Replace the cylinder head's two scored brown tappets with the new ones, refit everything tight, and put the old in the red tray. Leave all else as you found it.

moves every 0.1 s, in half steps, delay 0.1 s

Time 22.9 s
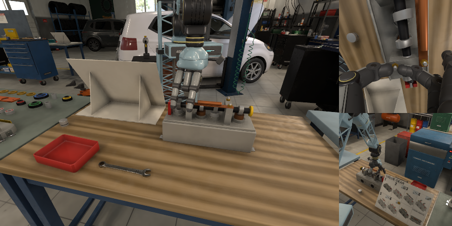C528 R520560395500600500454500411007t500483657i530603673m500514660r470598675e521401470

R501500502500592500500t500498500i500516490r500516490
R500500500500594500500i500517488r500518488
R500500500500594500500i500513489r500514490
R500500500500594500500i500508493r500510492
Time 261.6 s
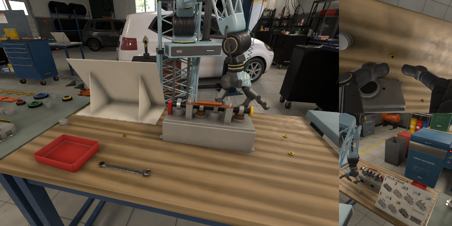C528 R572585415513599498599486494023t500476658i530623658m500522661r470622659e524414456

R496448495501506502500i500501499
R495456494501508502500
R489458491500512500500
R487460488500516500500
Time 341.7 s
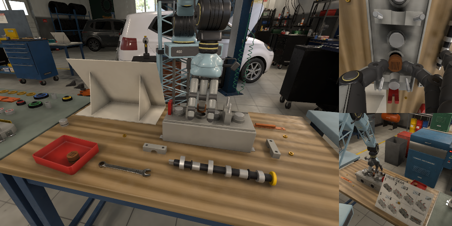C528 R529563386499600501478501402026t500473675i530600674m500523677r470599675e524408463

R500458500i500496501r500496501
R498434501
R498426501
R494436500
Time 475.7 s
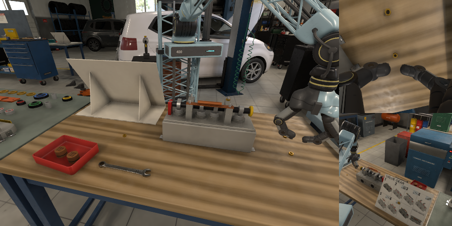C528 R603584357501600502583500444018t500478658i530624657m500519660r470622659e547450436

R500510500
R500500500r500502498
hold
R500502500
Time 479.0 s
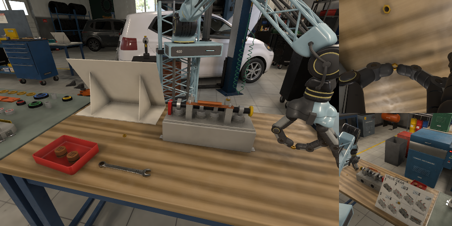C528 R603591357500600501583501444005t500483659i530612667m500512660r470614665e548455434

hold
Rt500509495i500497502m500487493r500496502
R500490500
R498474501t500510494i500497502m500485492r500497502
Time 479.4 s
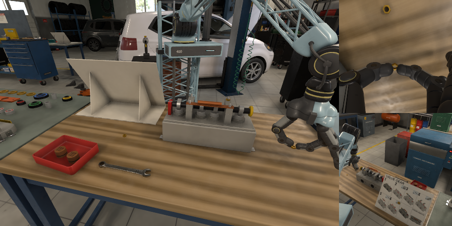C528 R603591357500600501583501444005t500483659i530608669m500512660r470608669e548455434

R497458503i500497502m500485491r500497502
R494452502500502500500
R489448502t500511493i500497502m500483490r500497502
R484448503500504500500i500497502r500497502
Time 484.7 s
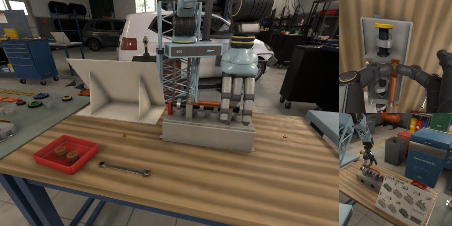C528 R549558373500600502475502403005t500484659i530595677m500512661r470596676e527413457

R498504501501582502500
R498504501503582500500
R498504501502582499500
R498504501500584500500e528498505
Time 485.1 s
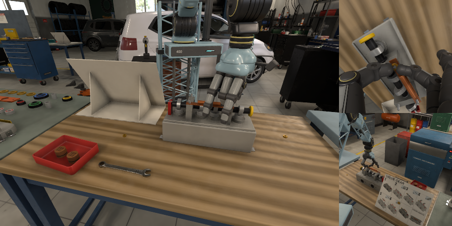C528 R549558373501600502431502428005t500484659i530595677m500512661r470596676e534413458

R498504501500578500500
R500504500500550500500
R500504500
hold
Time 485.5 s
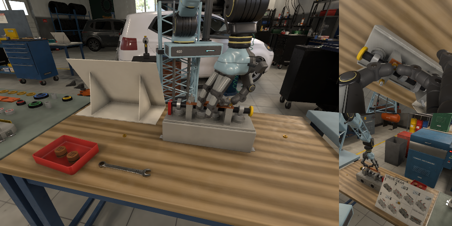C528 R549558373502600501405503470005t500484659i530595677m500512661r470596676e539412459

R500504500501500502500
hold
hold
Rt500511493m500484491
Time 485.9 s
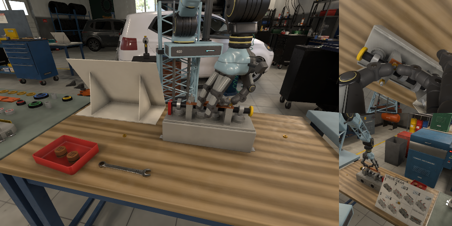C528 R549558373502600501404502471005t500484659i530595677m500512661r470596676e540412459

R500504500500498500500t500504498m500494497
R500504500500494500500t500499500m500500501
R500504500500482500500m500501500
R500504500500454500500t500499500
R500502500500424500500t500498500m500502500
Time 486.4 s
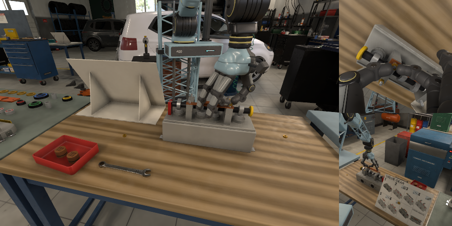C528 R549558373501600501406502466006t500483659i530595677m500512661r470596676e539412459

R500502500500408500500t500496500m500504500
R502502499500404500500t500495500m500505500
R502500499500404500500m500503500
R500498500500406500500t500500499i500515492m500502500r500514492
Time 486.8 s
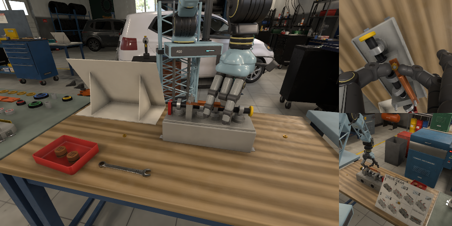C528 R549559373500600502442502419013t500479659i530595677m500516661r470596676e532413458

R501498502500406500500i500520488r500521487
R501500502499406498500t500502500i500520487r500520487
R501500502499406498500t500502500i500516489r500515489e455506494
R498500501500406500500i500511492m500499499r500509492
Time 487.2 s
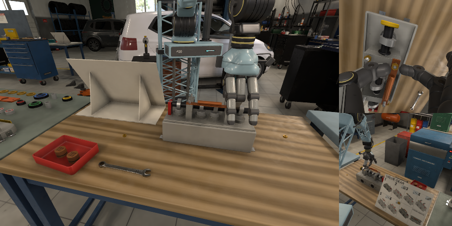C528 R549558373499600502506502400015t500479658i530612666m500518661r470614666e525414457

R501500502498406501500i500507495r500506495
R503500500498412501500
R501500502500444500500i500501499r500502498
Ri500502498
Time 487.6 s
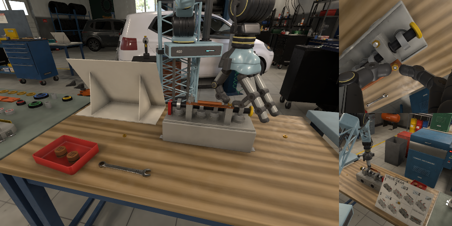C528 R549558373498600501566502425013t500480658i530623658m500517660r470624657e517415456

R500500500500498500500
hold
Rt500502499i500502498m500499500
R497500500t500505499m500496500
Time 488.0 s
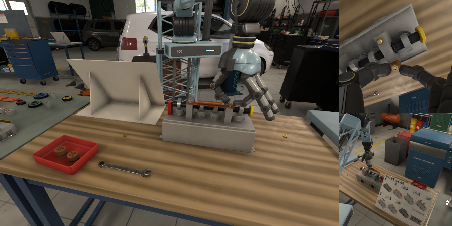C528 R550558373498600501573502432013t500480658i530623659m500517660r470624657e516415455

R498500501500502500500t500503498i500501499m500495498r500499502
Rt500501500i500503498m500499500r500501500
R500500500500502500500t500502501
R500500500500506500500t500503499i500501499m500494497r500497502
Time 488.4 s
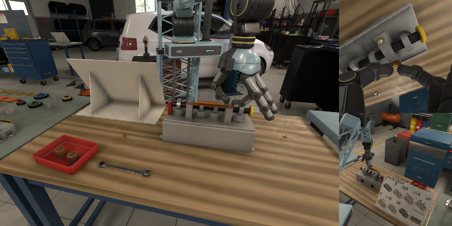C528 R549558373498600501573502431007t500483657i530622659m500514659r470625657e516415455

R500500500500516500500t500507496i500494505m500486493r500494505
R500500500500544500500t500508495i500493506m500485492r500490508
R500500500502574499500t500505497i500492506m500490495r500491507
R500500500502592499500i500492506r500494504e532496504
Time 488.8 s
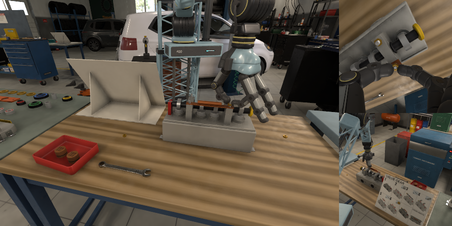C528 R549558373498600501562502421006t500484658i530619662m500513659r470615665e518415456

R500500500500594500500t500504497i500492506m500491496
R500500500500594500500i500492505m500492496r500499500
R500500500500594500500i500492505
R500500500500594500500i500492505m500493497
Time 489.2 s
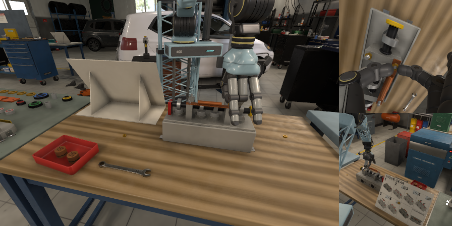C528 R549558373499600502500502400006t500484658i530610669m500513659r470604673e525414457

R498500501500594500500t500503498i500492505r500505497
R498500501502594499500
R500502500503594500500e532498504
R501502502503594500500
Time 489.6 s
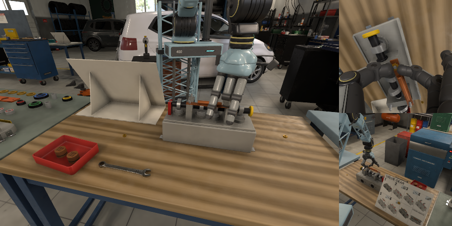C528 R549558373501600502437502422006t500484658i530600674m500513659r470605672e533413458

R501502502500588500500m500494497
R501500502500556500500
R501500502500522500500
hold
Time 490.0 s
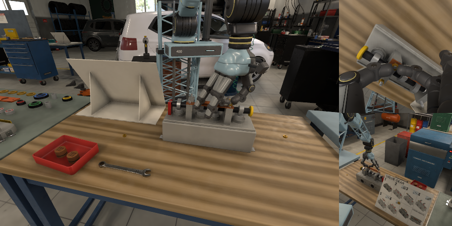C528 R549558373502600502406503467006t500484658i530599675m500513659r470608671e539413459

hold
Rt500502499m500495498
R500502500500496500500t500501499m500498499
R500502500500492500500t500499500m500501500
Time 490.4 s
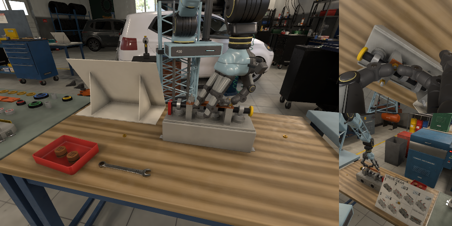C528 R549558373502600502404503471006t500484658i530599675m500513660r470608671e539412459

R500502500500482500500
R500500500498452501500t500498500m500501500
R503500500498422501500t500498500m500502500
R500498500498408501500t500498500m500502500
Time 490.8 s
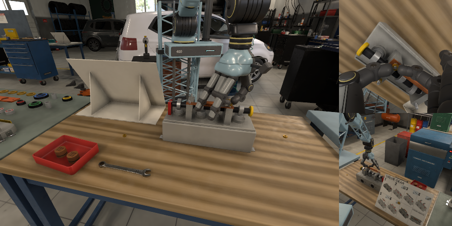C528 R549558373501600502414502449008t500483658i530599675m500514660r470608671e538413459

R500500500500406500500m500502500
R500500500500406500500
R500500500500406500500i500512492r500508494
R500498500500406500500i500519488r500507495
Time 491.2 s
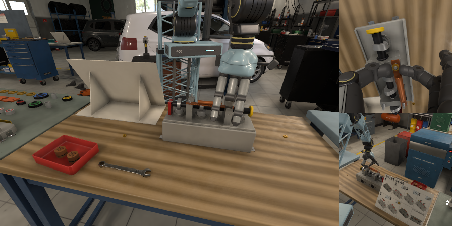C528 R549559373500600502465502406012t500481657i530600675m500517660r470608670e531413457

R500498500500406500500i500519487r500512490e455506494
R500500500500406500500i500513490r500510492
R500502500498406501500r500507494
R501500502498406501500i500505496r500506495
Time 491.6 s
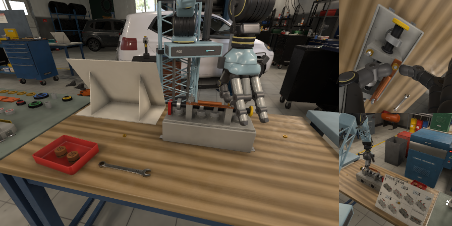C528 R549558373498600502531502405012t500481657i530618663m500517660r470616664e522414456

R500498500500412500500i500505496
R498500501500444500500i500505496r500505496
R498502501500478500500r500505496
R501500502i500502498r500505496
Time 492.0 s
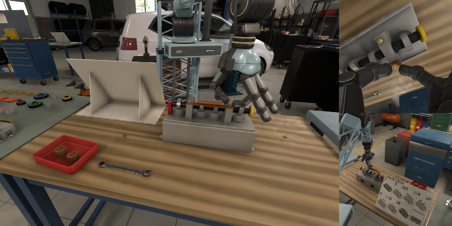C528 R549559373498600501574502432012t500481657i530623658m500517660r470619662e516415455

Rr500504496
Rt500501500m500499500r500503497
Rt500504500m500496500
R500500500500502500500t500503499i500498501m500495498r500499500
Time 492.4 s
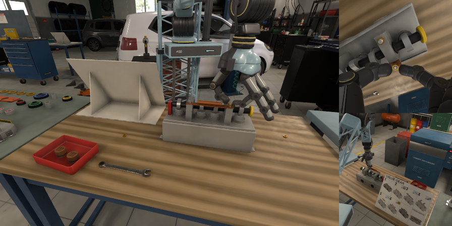C528 R549559373498600501574502433011t500482657i530625657m500516660r470624658e516415455

Rt500500501i500500499m500500501r500501499
R500500500500502500500t500499500i500501499m500500501r500501499
R500500500500506500500t500503498i500498502m500494497r500498502
R500498500500516500500t500507496i500496504m500488493r500493506
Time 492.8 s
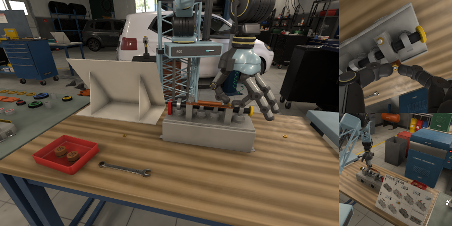C528 R549559373498600501573502431008t500483658i530625657m500514660r470624657e516415455

R498500501500544500500i500493506m500488494r500493506
R498500501502574499500t500507497i500492506r500492506
R500500500502592499500i500492506r500492506
R500500500500596500500t500506497i500492506m500489495r500492506e534496505
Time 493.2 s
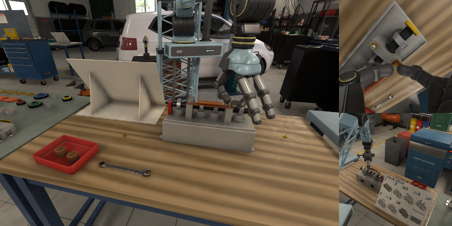C528 R549559373499600502543502410006t500484657i530616664m500513660r470616664e520415456

R500500500500596500500t500505497i500492505m500491495r500492505
R498502501500596500500i500492505m500492496r500492505
R498502501502596499500t500504498i500492505m500493496r500492505
R498502501500594500500i500492505r500492505
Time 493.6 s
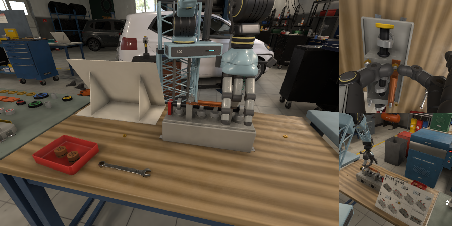C528 R549558373500600502475502403006t500484657i530607670m500513660r470606671e527414457

R498502501500594500500t500503498i500492504m500494497r500492504
R500502500501594502500i500493503r500495502
R500502500503594500500i500495502r500497501
R500502500502588499500i500497502r500497501
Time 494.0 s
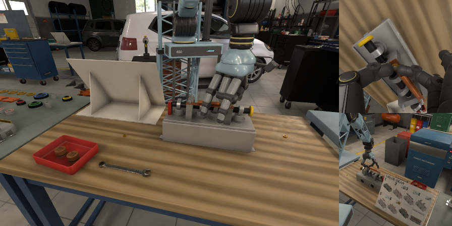C528 R549558373501600502420502440006t500484657i530597675m500513659r470597675e535413458

R500500500500558500500t500504498i500498501m500493497
hold
hold
hold
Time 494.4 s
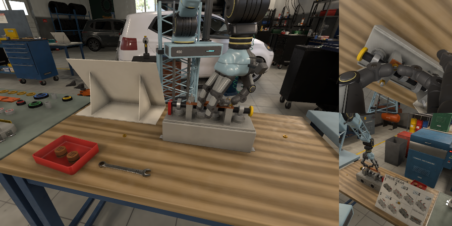C528 R549558373502600502404502471006t500484658i530595676m500513660r470595676e540413459

Rt500502499m500496499
R501502502500498500500t500500499m500500499
R501502502500492500500t500499500m500501500
R500502500500482500500
R500500500500454500500t500498500m500501500
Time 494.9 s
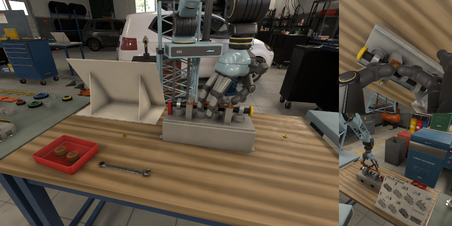C528 R549559373502600502406502467007t500484657i530595676m500514659r470595676e540413459

R500500500500424500500t500498500m500502500
R500500500498408501500t500498500e457500492
R500500500498406501500m500502500
R500498500500406500500i500509496r500509496
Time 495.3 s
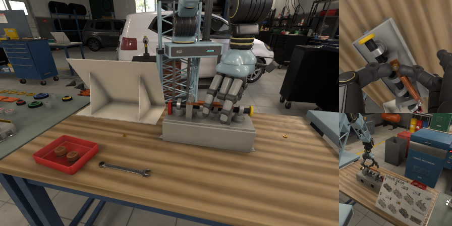C528 R549559373500600502436502423011t500482657i530595676m500516659r470595676e534413458

R500498500500406500500i500518490r500516491
R500500500500406500500i500520489r500517490
R500500500500406500500i500516489m500500501r500516489
R500500500500406500500i500512490r500512491
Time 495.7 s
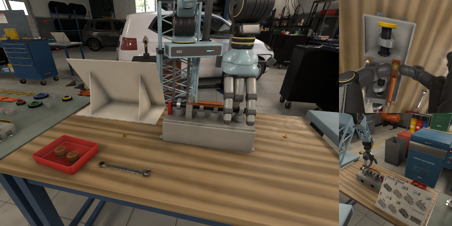C528 R549559373499600502489502401012t500481657i530610668m500517659r470609669e526414457

R500500500500406500500i500509493r500510493
R501500502500406500500i500506495r500506495
R500500500500412500500r500504497
R500500500500444500500i500501499
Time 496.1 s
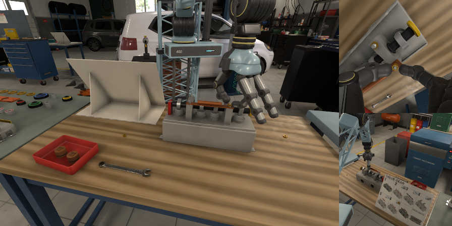C528 R550559373498600501561503421012t500481657i530624658m500517660r470623659e519415456

R498500501500478500500r500504496
Rr500502498
hold
Rt500501501m500498500
R500500500500502500500m500499500
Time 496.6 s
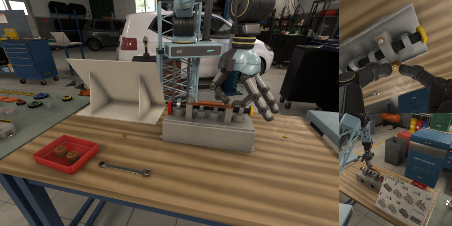C528 R549559373497600501574503433012t500481657i530624657m500517660r470622659e516416455

Rt500503499i500498502m500494497r500501499
R500498500500502500500t500501500i500501500m500498500r500502498
R500498500500502500500m500499500
R500500500500506500500t500502499i500498502m500496498r500501499
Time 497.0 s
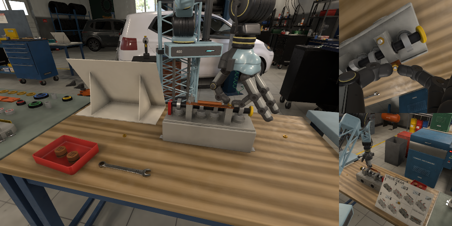C528 R549559373497600501573503432007t500483658i530625657m500514660r470622660e516416455

R500500500500516500500t500504498i500496504m500494497r500499501
R500500500500544500500i500495504m500494497r500498502
R498500501500574500500t500504498i500494505m500493497r500497503e524496503
R500500500500592500500t500505498i500493505m500492496r500495504
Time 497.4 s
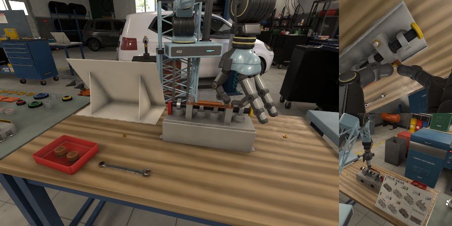C528 R549559373498600501557503418006t500484657i530620662m500513659r470619662e518415455

R498500501502596499500i500492506m500491496r500494505
R500500500502596499500t500506497i500492506m500490495r500495504
R500502500500594500500t500505497i500492505r500495503
R500502500500594500500i500493505m500491496r500496503
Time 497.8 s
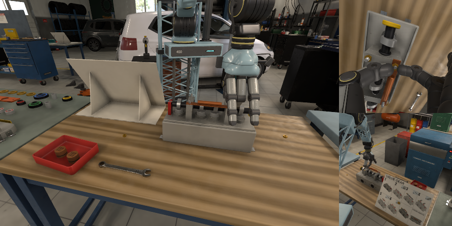C528 R549559373500600503492503400006t500484658i530611668m500513660r470613667e525414456

R500502500500594500500i500494503m500492496r500498502
R500502500500594500500t500504498i500495503
R500502500500594500500i500498501m500493497
R500502500500594500500i500496502r500498501
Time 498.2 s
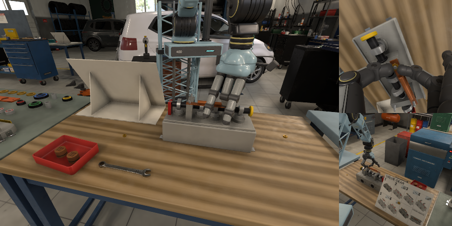C528 R549559373501600502438503422006t500484658i530603673m500513660r470608670e533413458

R500502500500588500500i500497501r500496502e534498505
R500502500500558500500i500497501r500496503
Ri500497501m500494497r500495502
Rt500503498i500496502r500497501
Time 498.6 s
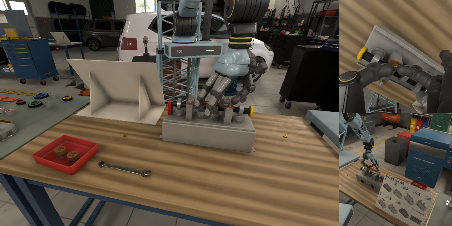C528 R549558373502600501404503471006t500484658i530599674m500513660r470605672e539413459

Ri500495502r500500499
Rt500503499i500498501m500495498r500499500
Rt500501499i500501499m500498499r500499501
R500502500501496502500t500499500i500503499m500501500r500500501
R500502500501492502500
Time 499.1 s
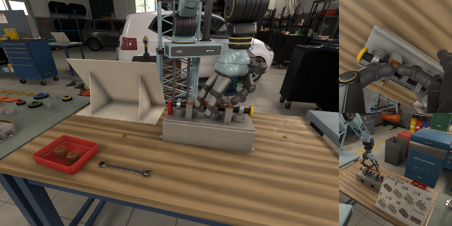C528 R549558373502600501404502471006t500484658i530596676m500513660r470601673e539413459

R500502500500482500500t500498500m500502500
R500500500500452500500r500499500
R500498500500424500500t500498500m500502500
R502498499500408500500t500498500i500505497m500502500r500504497
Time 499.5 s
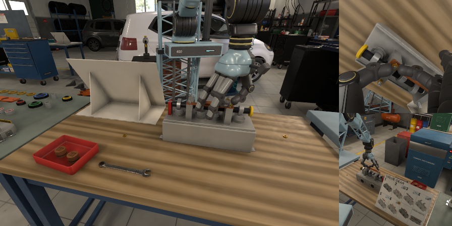C528 R549559373502600502410502456009t500483658i530598675m500515660r470602674e538413459

R500500500500404500500i500510494r500509494
R500500500500406500500i500516490r500515490
R500500500500406500500i500516489r500515490
R501498502500406500500i500514490r500513491
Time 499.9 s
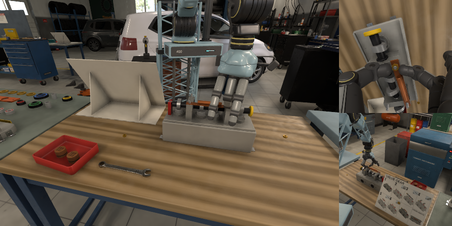C528 R549559373500600503457502410012t500481658i530608669m500517660r470610668e531413457

R501500502499406498500i500510492r500508494e455504494
R500500500499406498500i500506495r500504496
R497500500500406500500i500504497
R500500500498406501500
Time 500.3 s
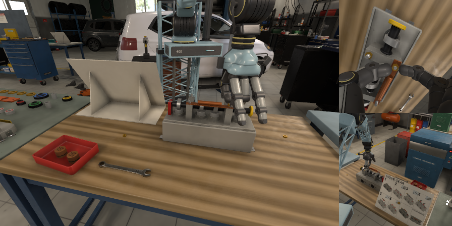C528 R550559373499600502515502401013t500481658i530622659m500517660r470622659e522414456

R501500502498412501500
R500498500500444500500
hold
R500500500500498500500
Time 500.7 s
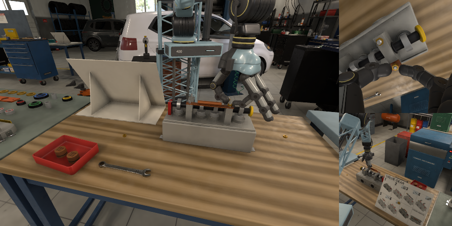C528 R549559373498600501573502431013t500481658i530625657m500517660r470624657e516415455

hold
Rt500502500m500499500
Rt500501500
R500500500500502500500t500503499i500499501m500495498r500498502
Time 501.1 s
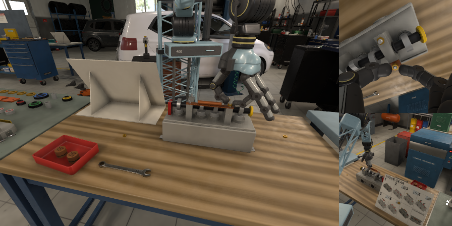C528 R549559373498600501574502432012t500481658i530625657m500516660r470624657e516415455

Rt500501500i500500499m500499500r500501500
R500500500500502500500
R500500500500506500500t500504498i500499501m500494497r500497502
R500500500500516500500t500500501i500503497m500500501r500500499
